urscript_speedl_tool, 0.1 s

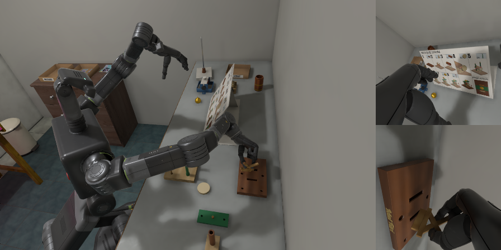R 175 840 654, -7 58 -81, 98 20 6, 7, tips 15 30 124, 16 59 126, 7 45 63, -10 43 56, -22 42 51. L -116 503 946, -1 100 0, -85 0 -53, 96, tips 15 12 123, 21 -106 124, 4 -106 125, -13 -107 122, -28 -104 102. Base. Camera 925, -8 66 75, 99 12 0

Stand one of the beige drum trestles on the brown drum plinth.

speedl(in_tool([-0.009, 0.031, 0.047, 0.29, -0.27, 0.60]), a=5) # right
rq_move(255) # right
set_thumb([0.000, 0.000, 0.000]) # right
set_index([0.000, 0.000, 0.000]) # right
set_middle([0.000, 0.000, 0.000]) # right
set_ring([0.000, 0.000, 0.000]) # right
set_little([0.000, 0.000, 0.000]) # right
speedl(in_tool([0.000, 0.000, 0.000, 0.00, 0.00, 0.00]), a=5) # left
rq_move(0) # left
set_thumb([0.000, 0.000, 0.000]) # left
set_index([0.000, 0.000, 0.000]) # left
set_middle([0.000, 0.000, 0.000]) # left
set_ring([0.000, 0.000, 0.000]) # left
set_little([0.000, 0.000, 0.000]) # left
set_base([0.000, 0.000, 0.00])
